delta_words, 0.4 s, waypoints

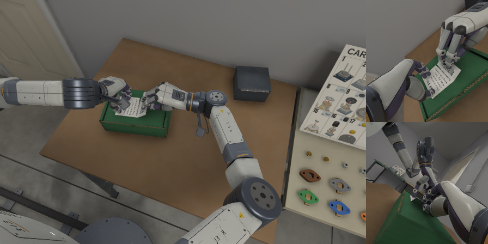R -111 622 413, -79 59 13, -59 -81 7, 0, tips 14 41 124, 24 51 125, 6 51 125, -10 43 56, -22 42 51. L -193 629 426, 1 100 4, -29 4 -96, 39, tips 15 -20 124, 24 -74 126, 6 -74 125, -10 -40 66, -22 -39 60. Camera 1513, 1 87 49, 100 -1 0

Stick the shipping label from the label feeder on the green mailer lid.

R right 0 tipaway 0t500514494i498494497m500493496r500500500l501499501 L right 3 up 6 close 1t500500500i500500500m500500500r500500500l500500500
